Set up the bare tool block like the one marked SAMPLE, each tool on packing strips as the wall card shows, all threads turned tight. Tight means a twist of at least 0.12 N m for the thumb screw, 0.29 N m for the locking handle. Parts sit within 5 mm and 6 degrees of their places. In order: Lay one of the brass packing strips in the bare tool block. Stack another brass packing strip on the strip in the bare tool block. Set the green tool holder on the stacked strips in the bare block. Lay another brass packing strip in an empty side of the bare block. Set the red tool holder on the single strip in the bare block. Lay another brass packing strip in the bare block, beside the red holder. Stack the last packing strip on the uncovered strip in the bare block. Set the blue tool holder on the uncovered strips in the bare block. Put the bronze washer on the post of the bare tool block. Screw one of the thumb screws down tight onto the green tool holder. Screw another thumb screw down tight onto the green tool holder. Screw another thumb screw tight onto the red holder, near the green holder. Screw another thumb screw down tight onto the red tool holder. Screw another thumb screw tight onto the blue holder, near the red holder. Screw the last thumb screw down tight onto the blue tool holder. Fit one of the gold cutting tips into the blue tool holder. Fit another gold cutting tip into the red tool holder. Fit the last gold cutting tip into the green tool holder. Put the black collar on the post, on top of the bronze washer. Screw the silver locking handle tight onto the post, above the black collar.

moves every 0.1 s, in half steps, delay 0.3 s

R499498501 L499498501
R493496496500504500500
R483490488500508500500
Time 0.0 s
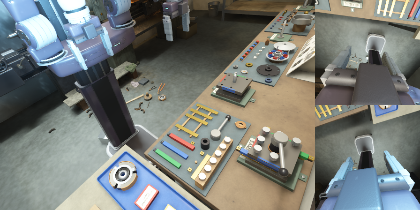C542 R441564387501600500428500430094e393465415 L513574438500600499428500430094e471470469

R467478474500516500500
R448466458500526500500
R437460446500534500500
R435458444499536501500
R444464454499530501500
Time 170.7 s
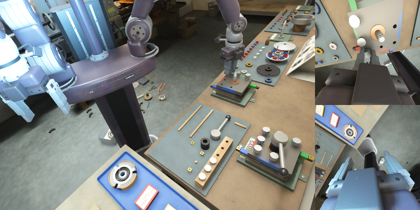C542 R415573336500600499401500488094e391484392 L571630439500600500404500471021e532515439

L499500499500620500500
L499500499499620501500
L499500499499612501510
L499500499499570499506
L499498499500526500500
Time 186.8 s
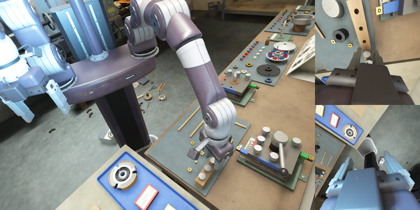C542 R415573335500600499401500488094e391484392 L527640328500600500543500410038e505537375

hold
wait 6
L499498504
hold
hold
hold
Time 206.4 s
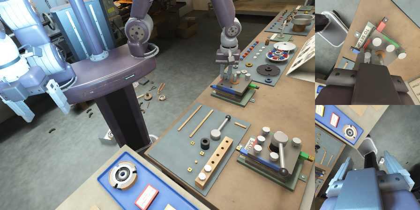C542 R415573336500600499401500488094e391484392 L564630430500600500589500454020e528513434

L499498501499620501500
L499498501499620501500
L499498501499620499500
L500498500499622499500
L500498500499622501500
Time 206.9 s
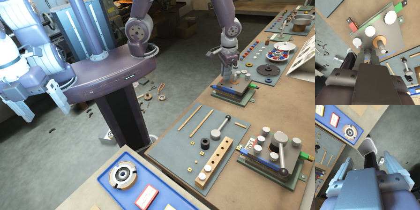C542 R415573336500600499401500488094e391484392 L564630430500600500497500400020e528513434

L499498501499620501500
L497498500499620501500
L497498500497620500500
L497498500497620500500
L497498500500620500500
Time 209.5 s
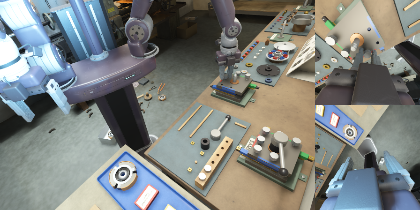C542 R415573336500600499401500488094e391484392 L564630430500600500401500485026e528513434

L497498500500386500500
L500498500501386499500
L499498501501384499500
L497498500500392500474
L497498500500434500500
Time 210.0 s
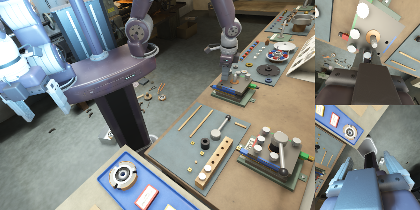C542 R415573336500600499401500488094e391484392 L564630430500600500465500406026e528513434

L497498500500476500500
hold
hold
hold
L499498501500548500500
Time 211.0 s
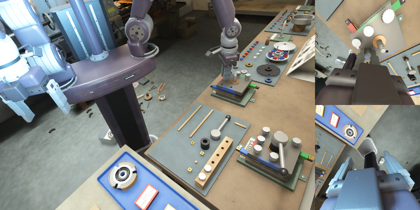C542 R415573336500600499401500488094e391484392 L564630430500600500493500400020e528513434

L497498500497614500500
L499498501500614500500
L499498501500614500500
L497498500499614501500
L497498500499614501500
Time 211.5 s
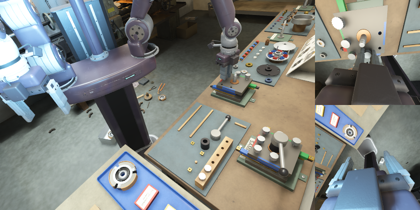C542 R415573336500600499401500488094e391484392 L564630430500600500405500468020e528513434

L499498501499614501500
L499498501499616499500
L497498500499608499500
L497498500500568500500
L497498500
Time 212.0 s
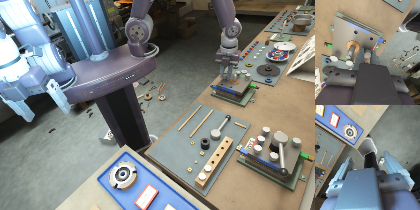C542 R415573336500600499401500488094e391484392 L564630430500600500418500558022e529513434

L497498500500506500500
hold
hold
L497498500500500500510
L497498500500500500505
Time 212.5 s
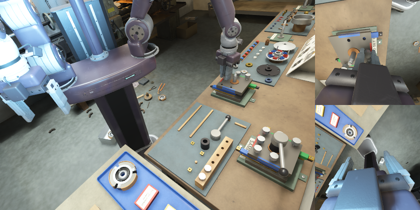C542 R415573336500600499401500488094e391484392 L564630430500600500448500585021e528513434

L497494500
L499478501
L499458501
L497446500
L497442497
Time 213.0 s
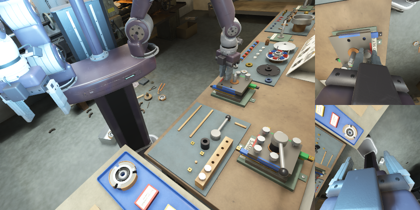C542 R415573336500600499401500488094e391484392 L564629430500600500448500585026e528512434

L492448486500490500500
L485458470501474501500
L474470439501450501500
L465480412500430500500
L455488396500416500500
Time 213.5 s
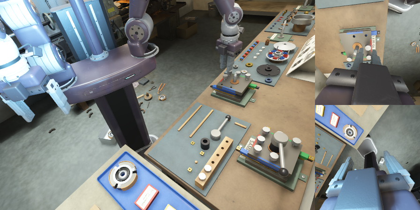C542 R415573336500600499401500488094e391484392 L563616428501600500443500582026e521505434

L451496389500410500512
L451506386500408500500
L453512384497406500500
L453518384497406500500
L451522386497406500500
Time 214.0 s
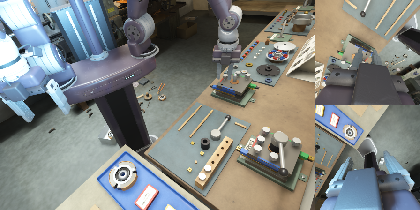C542 R415573335500600499401500488094e391484392 L553613402501600501403500526038e514501423

L453526384499406499500
L453530384499406499500
L451532386497408500500
L453534387497408500500
L454534386497406500500
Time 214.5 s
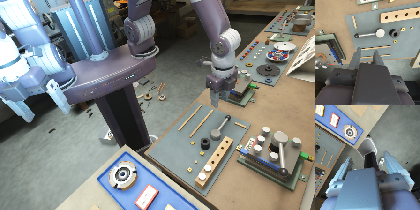C542 R415573335500600499401500488094e391484392 L540620368501600501423501436038e509509401

L454534386497408500500
L454534389497412497500
L457532397497416497500
L463528416497430500500
L473524434497446500500
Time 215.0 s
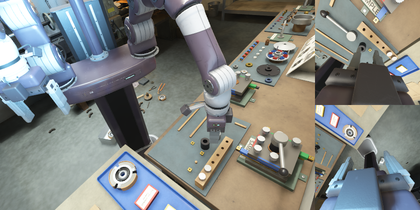C542 R415573335500600499401500488094e391484392 L529628341500600501489501401038e505520385

L482520456497464500500
L489516474497478500500
L495508489497488500500
hold
hold
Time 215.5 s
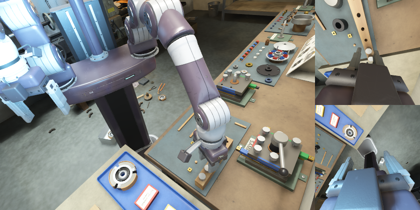C542 R415573335500600499401500488094e391484393 L521634322500600501540501408038e501535373

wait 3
L501498501
hold
L500498503
hold
hold
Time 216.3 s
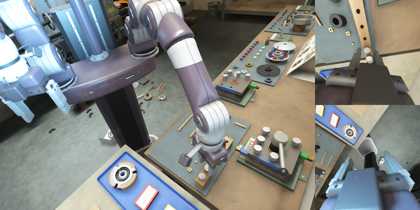C542 R415573335500600499401500488094e391484392 L521635321500600500543500410038e500536373

L500508503
L500518503
L500522503
L499520504
L500516503
L500510503
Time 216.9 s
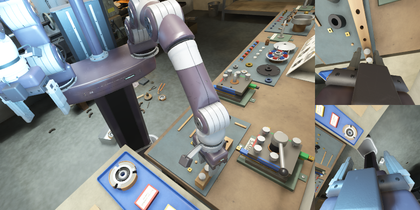C542 R415573335500600499401500488094e391484392 L521637321500600500543500410038e501538372

L500506503
L499502501499500499462
hold
hold
hold
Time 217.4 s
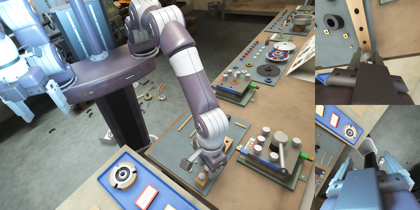C542 R415573335500600499401500488094e391484392 L521641322500600500543500410038e501541372

hold
hold
L500482503
L500462503
L500448503
L500444506
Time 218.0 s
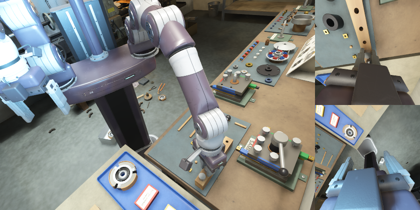C542 R415573335500600499401500488094e391484392 L521641322500600500543500410021e501540372

L504448516501492501500
L512454533501478501500
L524460566500458500500
L535466594500440500500
L539472613500430500500
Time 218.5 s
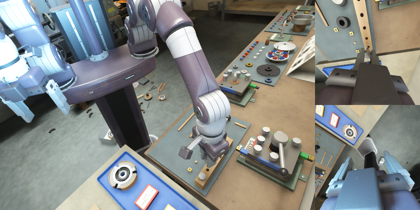C542 R415573335500600500401500488094e391484392 L522627325500600500550500413021e501529376

L543476620503424500500
L546482623503422500500
L544488621503422500500
L543492622503422500500
L543494622501422499500
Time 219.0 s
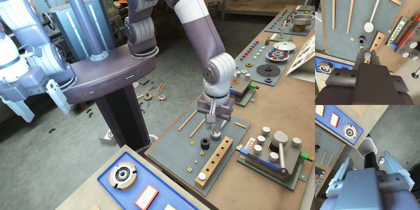C542 R415573336500600500401500488094e391484392 L532621350500600499589500453021e505515390

L543498622501422499500
L543500622503422500500
L543502622503422500500
L544504621504422499500
L543506617504426499500
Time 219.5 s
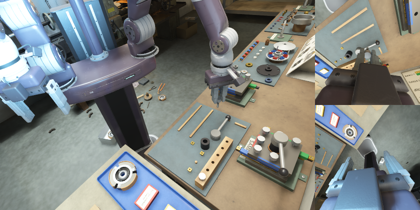C542 R415573335501600500401500488094e391484392 L544620383500600499597501524021e511507408

L540506608501430499500
L532506591501442499500
L525506573503454500500
L516506548503468500500
L511504529501482499500
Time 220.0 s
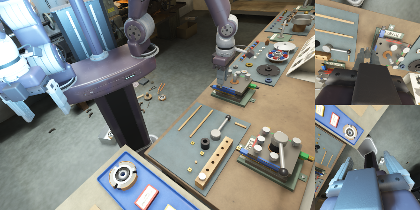C542 R415573336500600500401500488094e391484392 L555621413500600499561501579021e518505424

L505502514501492499500
hold
hold
hold
hold
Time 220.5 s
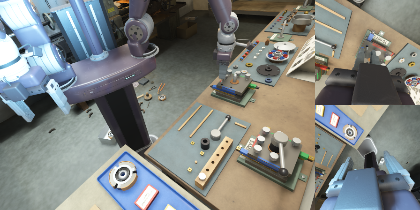C542 R415573336500600499401500488094e391484392 L558623422500600500543500590021e521507430

hold
L496496499
hold
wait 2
L500504500
L500510500
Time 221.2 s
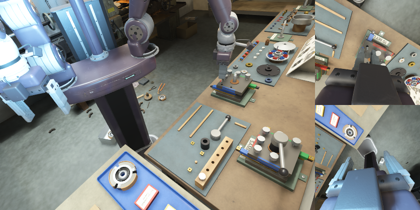C542 R415573336500600499401500488094e391484392 L558622422500600500543500590021e521507430

L499512499
L497510500
L496510501
L496508501
L499504501
hold
